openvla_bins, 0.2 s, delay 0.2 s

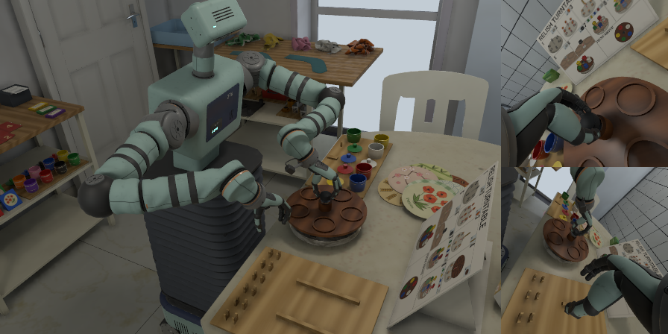R 52 142 1077, 7 84 53, 86 -32 40, 52, tips 13 7 105, 20 72 105, 5 72 105. L 225 82 1295, 7 84 53, -98 -5 21, 28, tips 13 -18 105, 20 -59 105, 6 -59 105. Base. Camera 1637, -7 -84 -53

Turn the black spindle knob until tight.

128 128 128 128 128 128 164 128 128 128 128 128 128 128 128 128 127 128 128 133 195 173 33 129 112 123 127 136 126 127 135 126 128 128 128
